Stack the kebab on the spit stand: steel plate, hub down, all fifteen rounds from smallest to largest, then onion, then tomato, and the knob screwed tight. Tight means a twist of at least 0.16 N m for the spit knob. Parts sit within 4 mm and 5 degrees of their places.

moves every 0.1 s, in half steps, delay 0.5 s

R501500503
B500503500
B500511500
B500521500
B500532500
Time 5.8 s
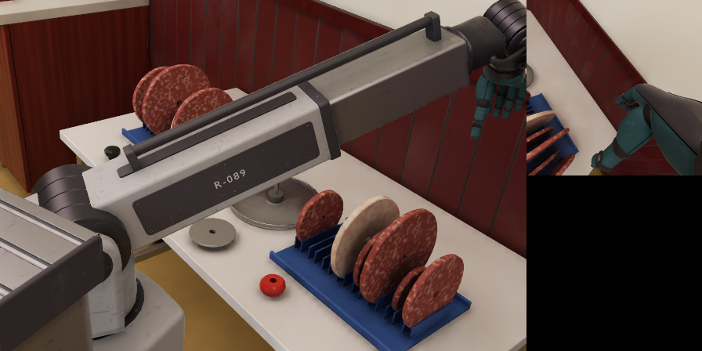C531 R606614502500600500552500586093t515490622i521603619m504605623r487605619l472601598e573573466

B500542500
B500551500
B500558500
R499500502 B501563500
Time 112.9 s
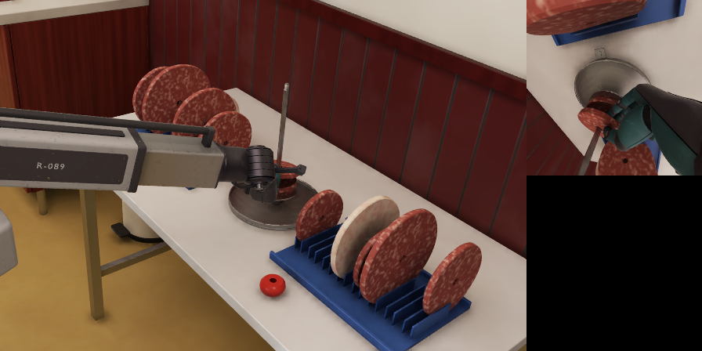C531 R519693573519512597494599489014t516532622i524561623m506561622r491528564l482531556e486653517

R489502477499500497500i500499500r500501504l500501506
R469500477492498489500i500498500
R445500485485496481500
R421500514477494470500r499501501
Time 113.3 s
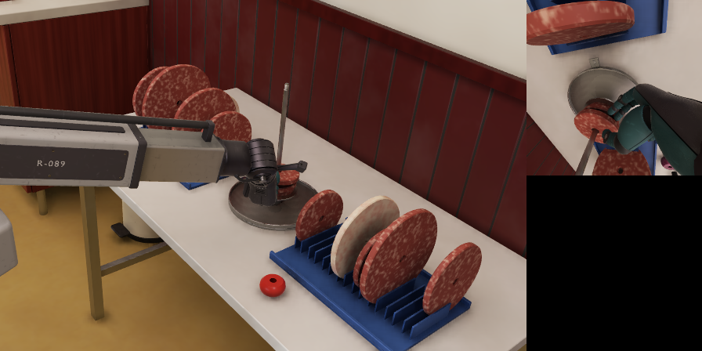C531 R518695569518520596492598481027t516527622i524570623m506568623r492529570l482530562e486651516

R407500542472490461500
R400498559470488458500
R404498561472488459500
R405498564473488460500
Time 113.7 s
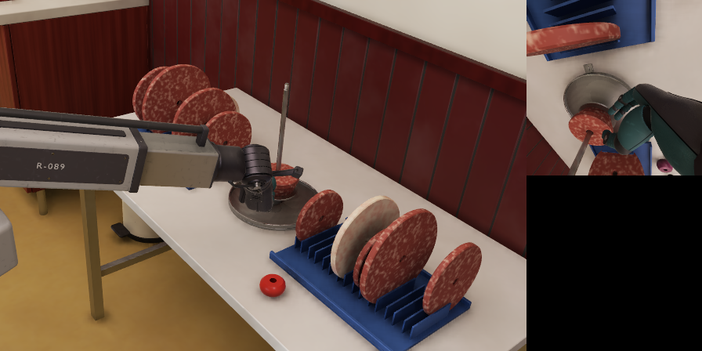C531 R515696564519522596495598479028t515526622i524570623m507569623r492531577l482532569e482651512

R407500565475486461500
R408500566475484461500
R410500567475484461500
R410498571474484458500
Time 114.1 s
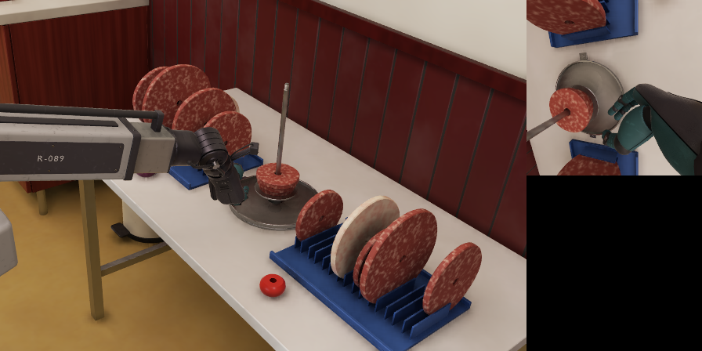C531 R497696570520534592521590462028t515526622i524569623m506569623r491532578l482532570e458648521

R416498572475482456500
R433500571478484455500
R452500568482486460500
R474498556488490467500
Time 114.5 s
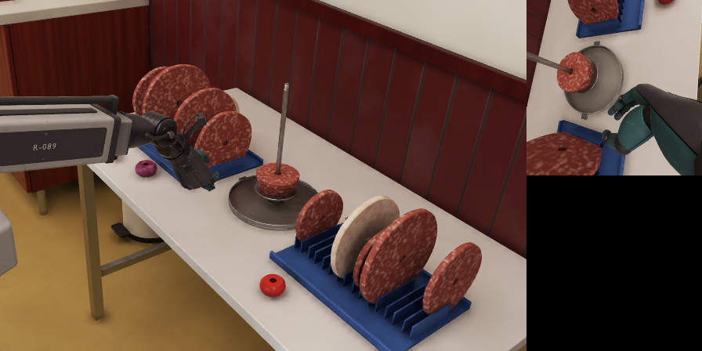C531 R477696583522544587550571451028t515526622i524569623m506569623r491532578l482532570e434649534

R491500540492492476500
R501500521
R503500508
R502500501500500500500
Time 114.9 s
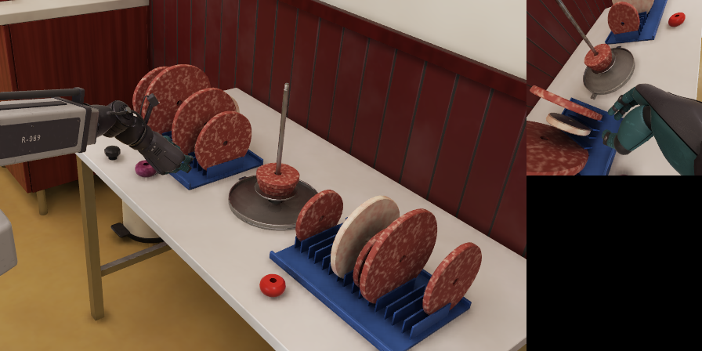C531 R459696597528552581574542448028t515526622i524569623m506569623r491532578l482532570e413653548

R503500499
R506500501
R516504513
R527506523
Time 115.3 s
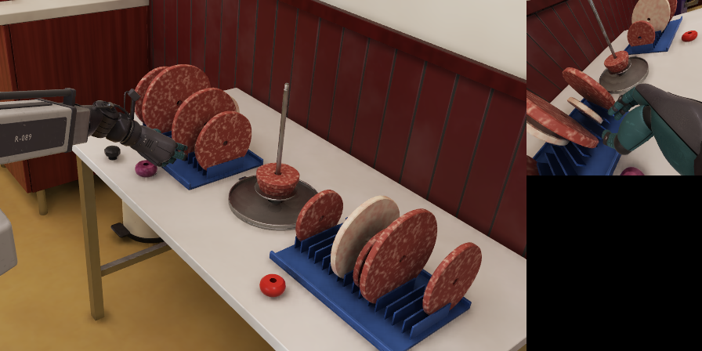C531 R456696606532552579583524450028t515526622i524569623m506569623r491532578l482532570e407658557

R531506527
R528506523
R528506521
R529506519
R529506519
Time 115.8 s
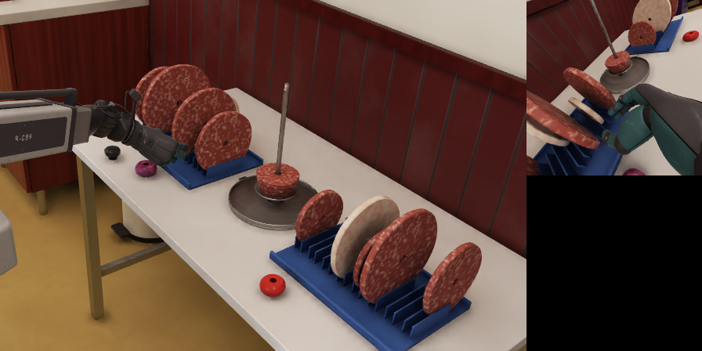C531 R457696607532552579583524450028t515526622i524569623m506569623r491532578l482532570e408658558

R528506521
R526504520
R526504520
R527506518
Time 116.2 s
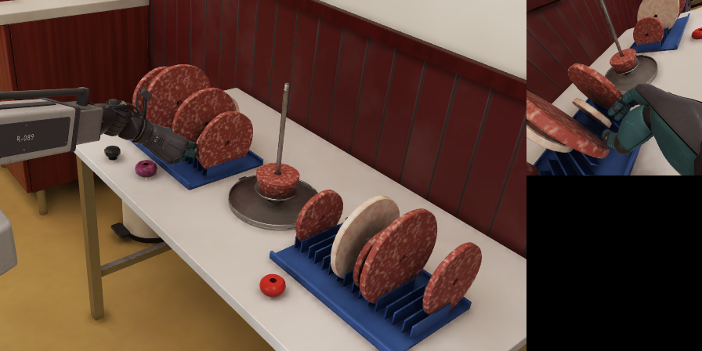C531 R463697612532552579583524450027t515526622i524569623m506569622r491532578l482532570e413659563

R525506517
R517504511
hold
hold
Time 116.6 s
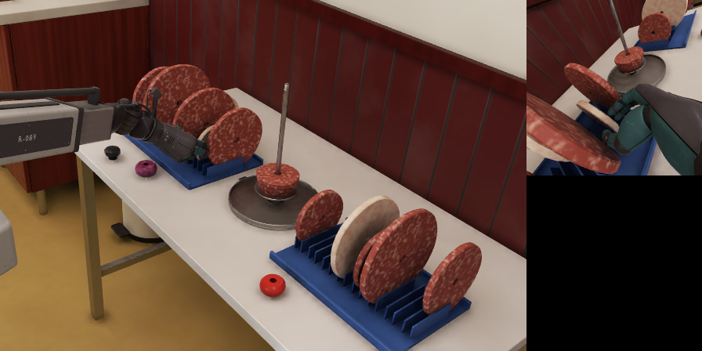C531 R468698617532552579583524450028t515526622i524569623m506569623r491532578l482532570e418660567

hold
R500500500
hold
Rt500502500i500499500m500498500
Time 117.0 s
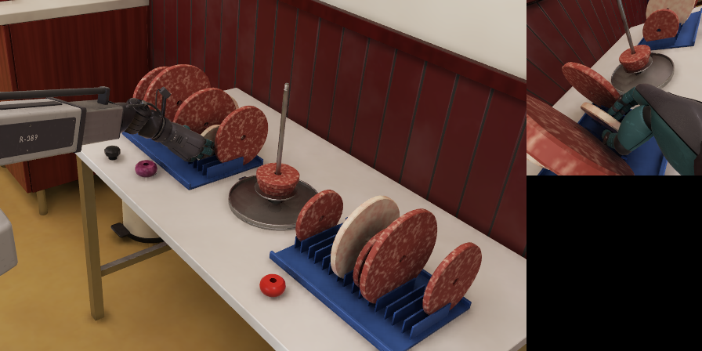C531 R472699620532552579583524450028t515526622i524569623m506569623r491532578l482532570e422661571

Rt500504500i500497500m500496500
Rt500504500m500496500
Rt500504500i500497500m500496500
Rt500504500i500497500m500496500
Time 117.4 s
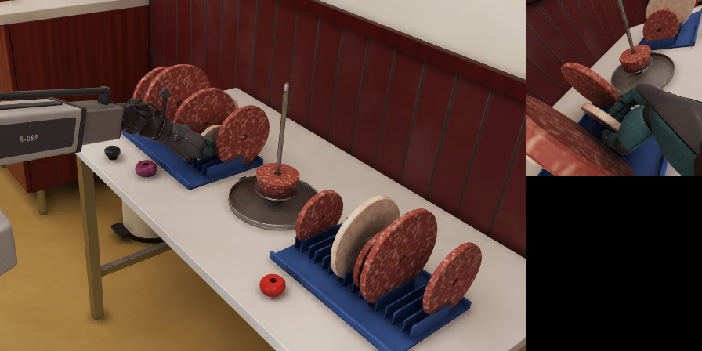C531 R473699620532552579583524450028t515526622i524569623m506569623r491532578l482532570e422661571

Rm500496500
Rt500504500i500497500m500496500
Rt499499500i500497500m500501500
Ri500497500m500501500
Ri500496500
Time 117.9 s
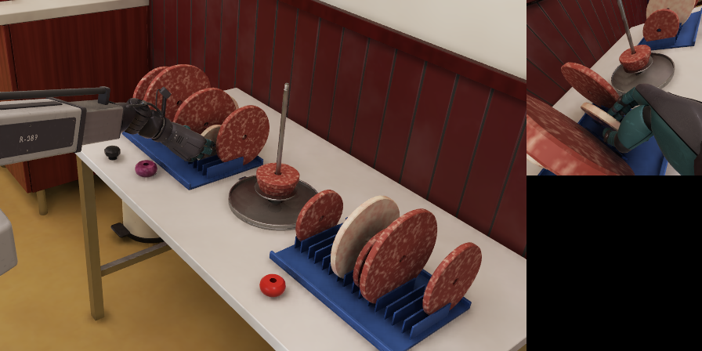C531 R473699620532552579583524450021t515530622i524566623m506565623r491532578l482532570e422661571

Rt501511496i499497499m500494498r500499498l501500500
Rt502522492i498492498m499488496r501499496l501500497
Rt504530486i498488496m499484493l502499496
Rt504528487i498486495r500499496
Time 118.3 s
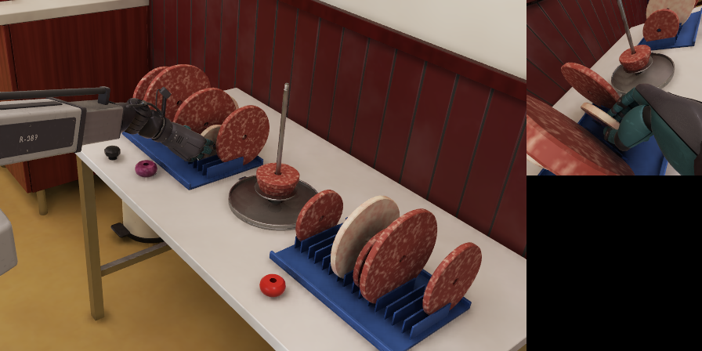C531 R473699620532552579583524450015t516532622i524563623m507562623r491532578l482532570e422661571

Ri498485495m499485493r500499496l502500496
Rr500499496l501500496
Rt503527487r500499496
R498494499500502500500r500499496l501499496
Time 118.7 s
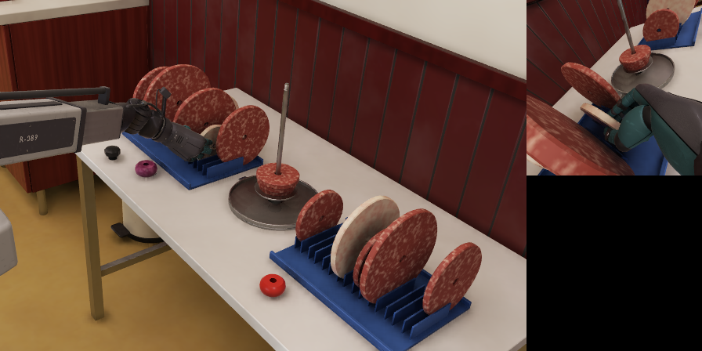C531 R473699620532552579583524450012t515534621i523561623m507561622r491531577l482532569e422661571

R495484497496506498500r500499496l501500496
R488470494496510496500
R485458490492512494500r500499496l500500498
R481450488492516494500r500500496l500500498
R480450490492518494500
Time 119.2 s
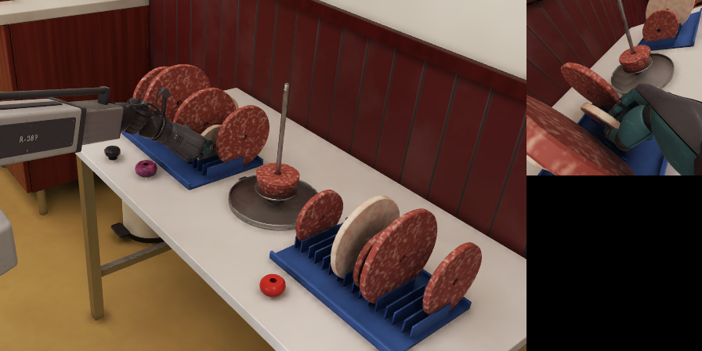C531 R473699620533552579583524450011t515535621i524561622m507561622r492530572l483531563e422661571

R480450490490518493500
R481450488490518493500t503525489m499484493r500500497
R479446487491518491500
R475440487493518492500
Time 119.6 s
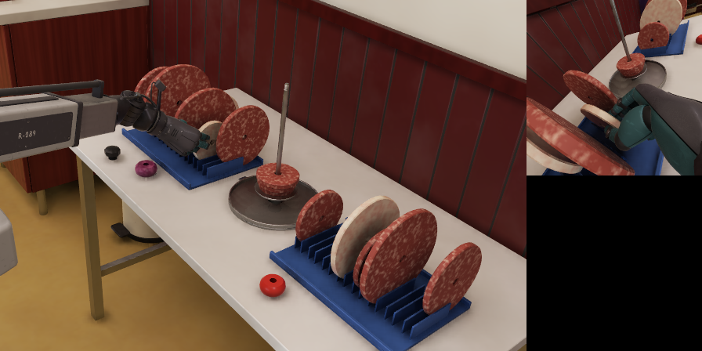C531 R470694618539554575580519444010t515535621i524560622m507561622r492529568l484531559e418657573

R470430485498514495500t503524489m497483492
R462418478507508499500
R463410470518500505500
R477408461530494511500
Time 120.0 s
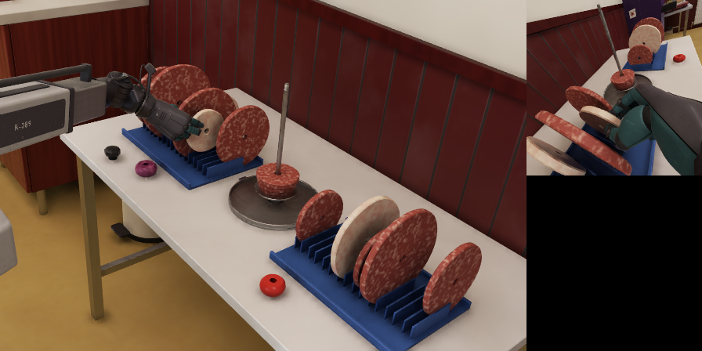C531 R466683615551556565573511433009t515536621i524560622m507561623r492529565l483531557e412649577

R507418452538494517500
R541434442542498523500
R567450442541502525500
R583460443542506523500
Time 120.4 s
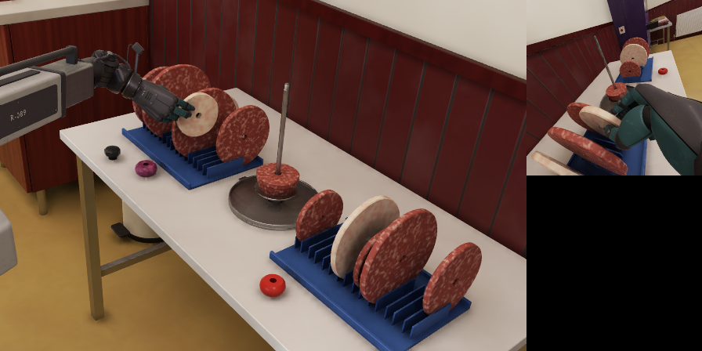C531 R460669612559555559567508426009t515536621i523560622m504560623r492528565l483531557e404638577

R581466451542506523500
R576468460543506522500
R570468468545506521500t502524489
R565470473545506521500
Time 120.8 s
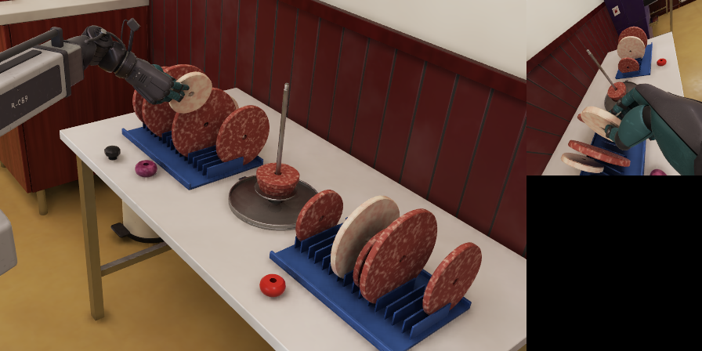C531 R460651603550546573566534433009t515536621i523560622m503560623r492528564l483531557e407622560

R565470473544506520500
R565470473544508520500
R566470471544508520500t502524489m502484491
R568474472543508522500
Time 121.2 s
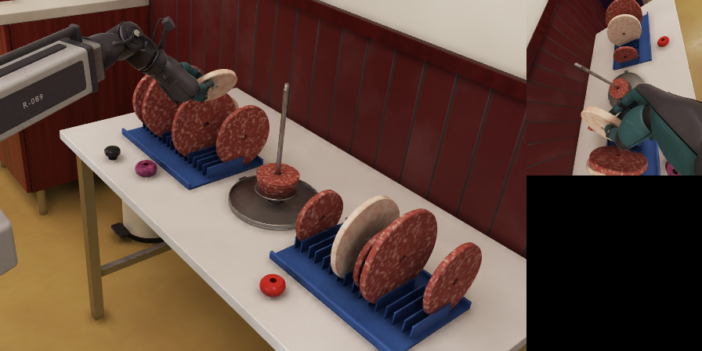C531 R476643593547530583555564446009t515536621i523560622m503560623r492528564l483531557e422615545

R568478472543506522500
R568480472544508520500
R563486474542508519500
R555492481536506518500
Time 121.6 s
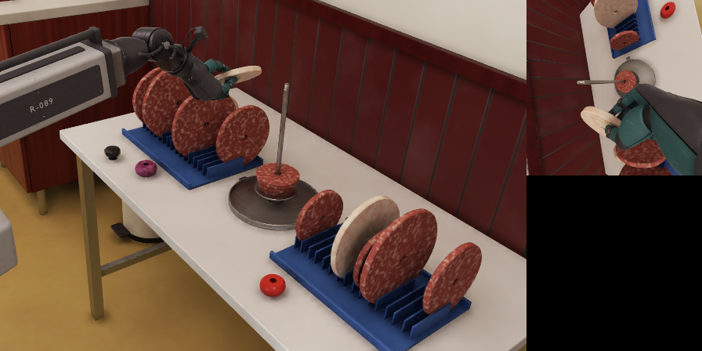C531 R490636587548510587541586468009t515536621i523560622m503560623r492528564l483531557e436612535

R544496484527504514500
R530498490518504509500
R516500495511502505500
R510500498505502503500
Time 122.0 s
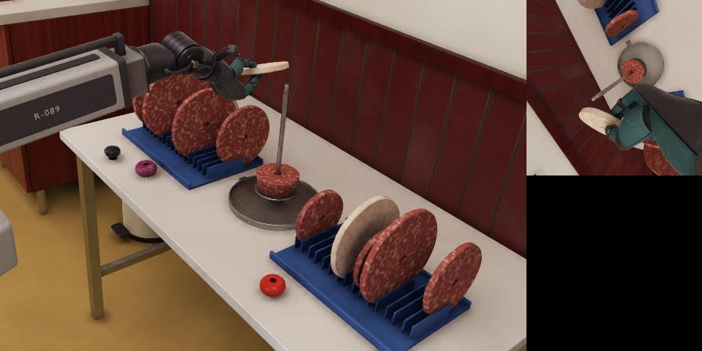C531 R504630581553490584525597495009t514536621i524559622m507561623r492528564l483531557e449612526

hold
R502500501502500501500
hold
hold
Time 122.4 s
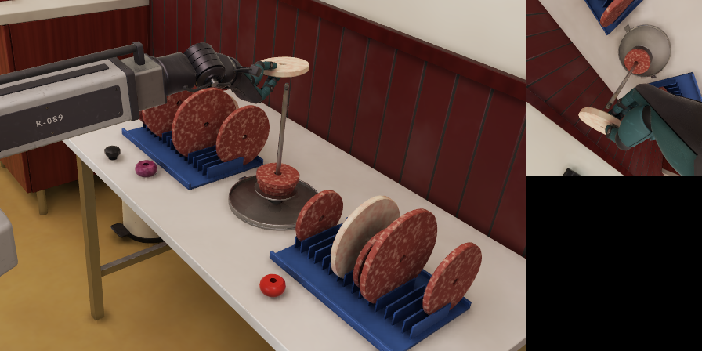C531 R513629578557480580515598514009t514536621i524559622m507561623r492528564l483531557e458614521

hold
R504512500503500504500
R508524497506498510500
R509528496506498510500
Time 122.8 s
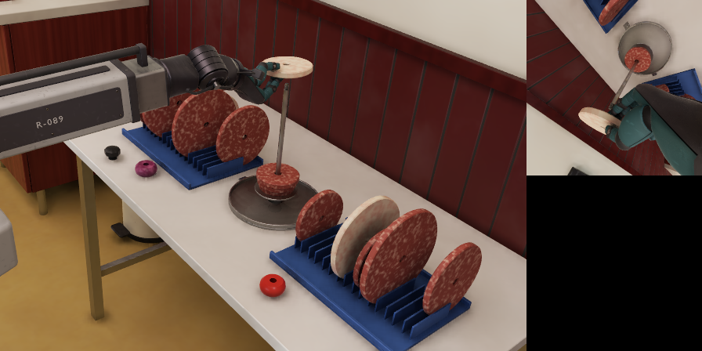C531 R515629577559478578513598517009t514536621i524559622m507561623r492528564l483531557e459614521

R506526496505498507500
R503524499
R502522501501500503500
R500524500t504524489m498482491
R500524500
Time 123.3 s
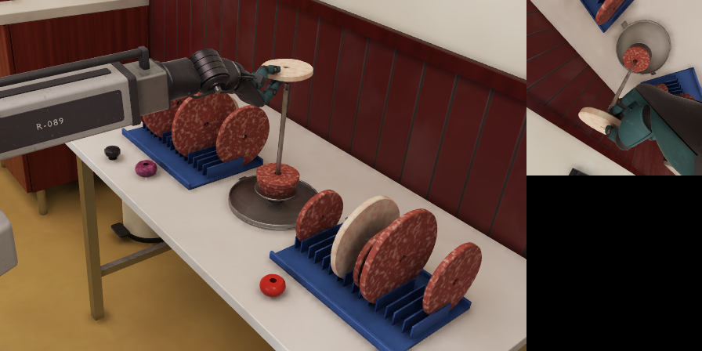C531 R516631577559478578510598520009t514536621i524559622m507561623r492528564l483531557e460616520

R502528501
R501538503
R501564503
R500584500
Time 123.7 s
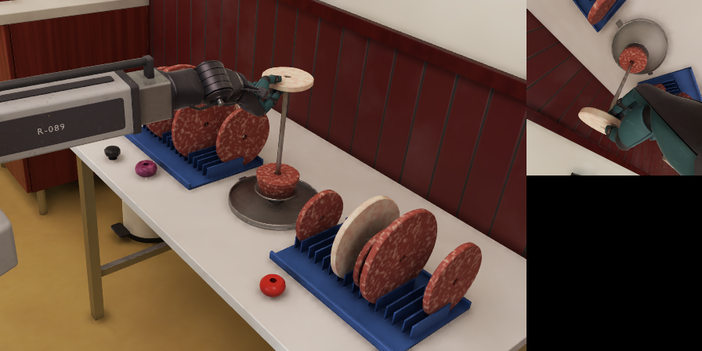C531 R516636576559479578506597522009t514536621i524559622m507561623r492528564l483531557e461620519

R500598500
R500600500
R502602501496500503500
R502602501493500505500
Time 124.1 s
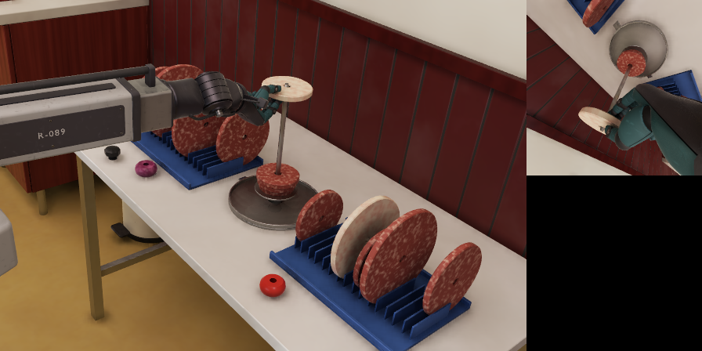C531 R516643576559479578506597522009t515536621i524559622m508561623r492528564l483531557e461625519

R500590500486498511500
R501574498482498513500
R501554498485500512500
R502538501492500507500
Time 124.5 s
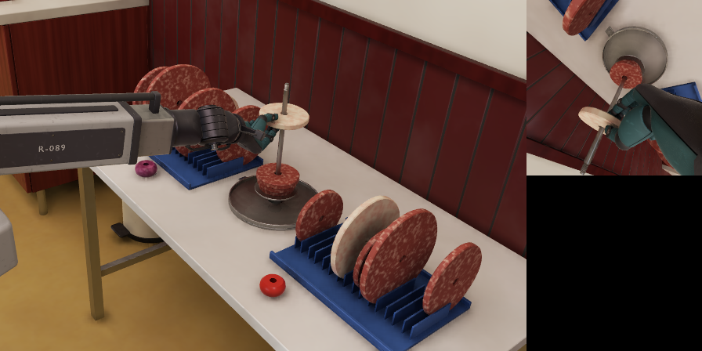C531 R516662576559478578506597522009t515536621i524559622m508561623r492528564l483531557e461641519

R501520503
R502506501
hold
hold
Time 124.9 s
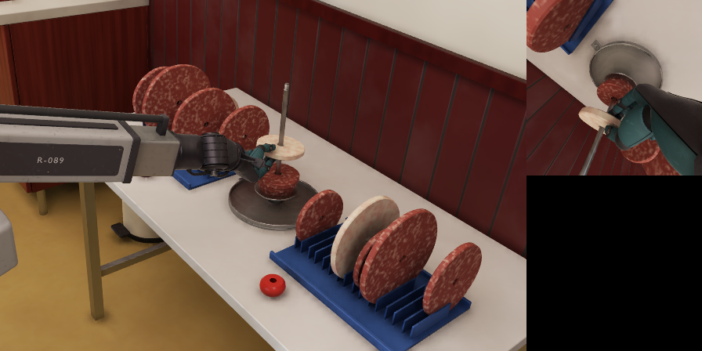C531 R516681576559488580500599514009t515536621i524559622m508560623r492528564l483531557e463652521

R498506499492498507500t503518493i498490497m498486493
R496512496483498512500t501506498i499497499m499495498r500500499
R494512490476498517500t500499500i500501500m500501500r500500501
R493508487472498520500r499500500
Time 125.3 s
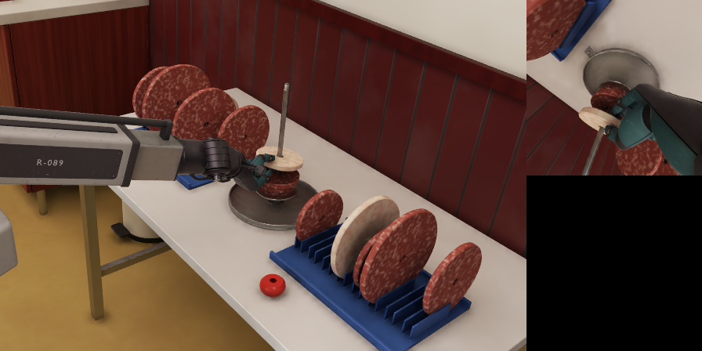C531 R516687576560493580497599511009t515536621i524559622m508560623r492528564l483531557e464655521

R490506484478498518500t500499500i500501500m500502500r500500499
R488506483486500511500m500501500r500500499
R488510483493500505500t500497500i500503500m500503500
R489512486t500493500i500507500m500506499r500500503l500500502
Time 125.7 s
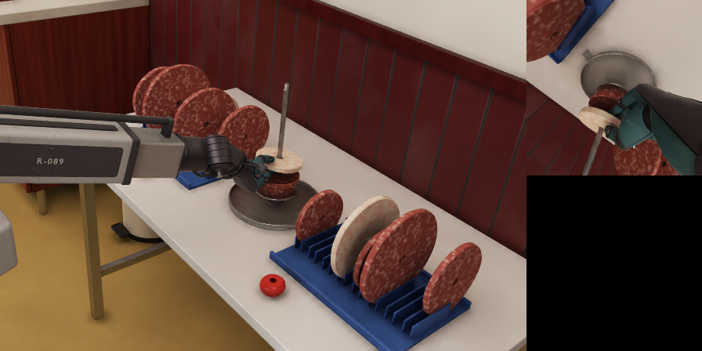C531 R516688575559500581493600505010t515535621i523560622m507560623r492528565l483531557e465653522

R489510486i500509500m499507499r499501506l500500505
R487506482m499505499l499501510
R480502478499496497500i500502500m499501500l499501506
R471500478495492493500m500499501r500501503
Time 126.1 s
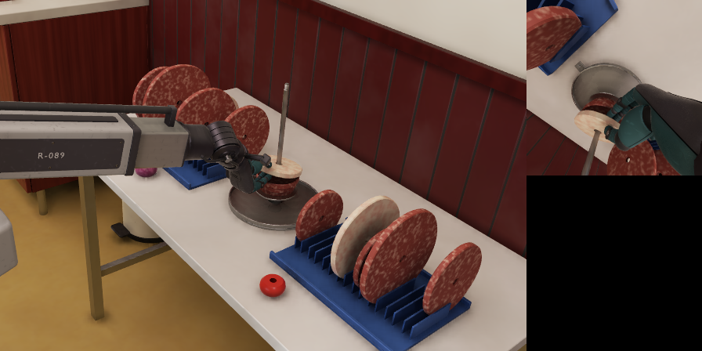C531 R514690572557519580482598490014t515534621i524562622m507563623r492528565l483531557e467648523

R459500488487480482500i500498501r500501503l500501502
R451502504479466471500m500499500r500501503l500501503
R448502518472458466500r500501503
R452502525472456463500i500499500r500501503l500500505
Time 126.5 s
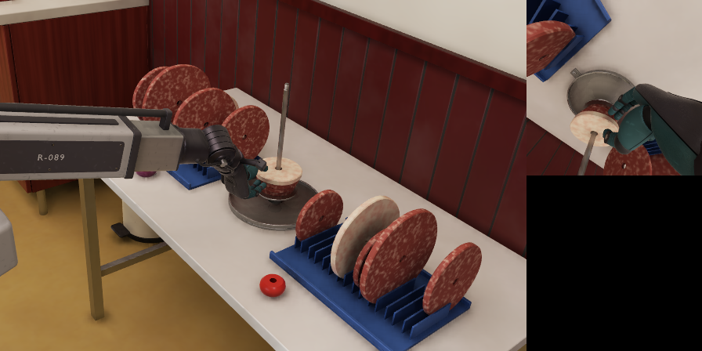C531 R512692569557520580482598488026t515528621i524569622m507569622r492529569l483531560e465649520

R455504531472454463500r500501503l500500504
R457504532472454463500l500501502
R456502534472456463500l500501501
R455502536473456464500
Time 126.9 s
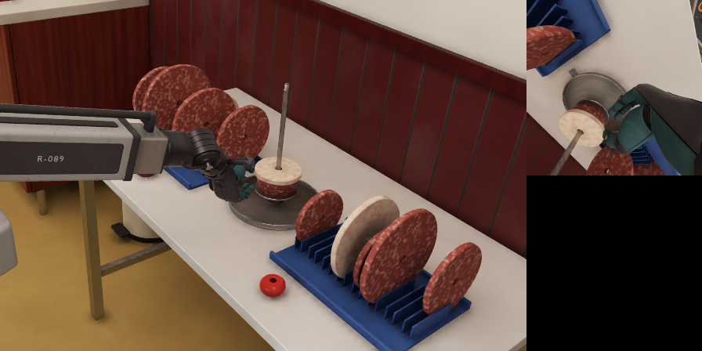C531 R503692566547521586496598478027t515527621i524570623m507569623r492530574l482532566e457648517

R457502536474456462500
R457502536474456462500
R454500537474456462500
R453502539472454463500
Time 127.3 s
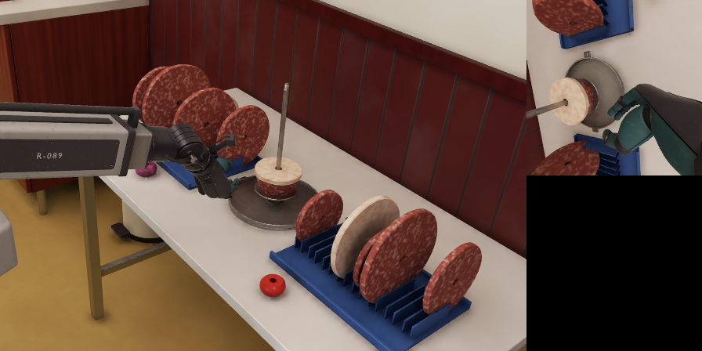C531 R492693572524530592532587463027t515527621i524569623m507569623r492531578l482532570e448649521

R453502539472456463500
R453502539474456462500
R451500538474456462500
R451500540474456462500
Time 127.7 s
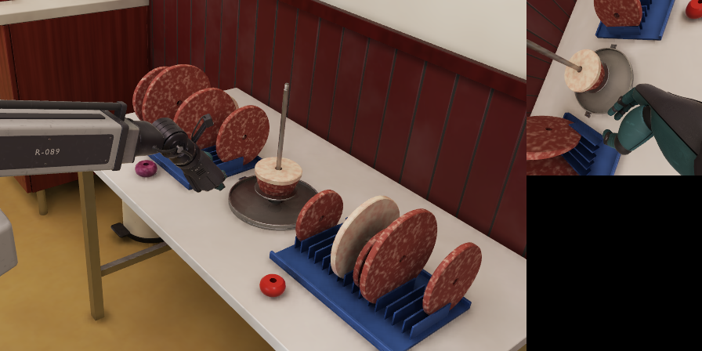C531 R482694579505544590565567464027t515527621i524569623m507569623r492532578l481533570e441649526

R450500542472456463500
R451502540473456464500
R449502539472456461500
R449502539472456461500
